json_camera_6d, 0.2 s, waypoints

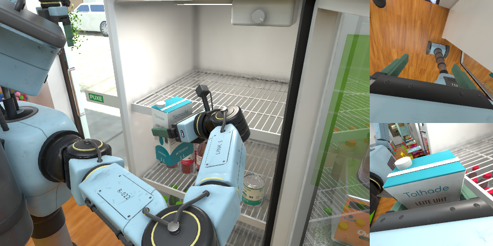R -41 5 722, -69 -1 73, 68 -36 64, 95. L -471 -304 968, 2 89 45, 87 20 -44, 110. Camera 1774, -2 -89 -45
{"right": {"position": [-0.041, 0.005, 0.722], "rotation": [-0.257, -0.933, -0.252, 0.678, -0.360, 0.640], "gripper": 0.095}, "left": {"position": [-0.471, -0.304, 0.968], "rotation": [0.485, -0.405, 0.775, 0.874, 0.200, -0.442], "gripper": 0.110}}

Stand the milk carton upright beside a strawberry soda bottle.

{"right": {"position": [-0.031, 0.054, 0.740], "rotation": [-0.246, -0.940, -0.236, 0.710, -0.340, 0.617], "gripper": 0.082}, "left": {"position": [-0.471, -0.304, 0.968], "rotation": [0.485, -0.405, 0.775, 0.874, 0.201, -0.442], "gripper": 0.110}}
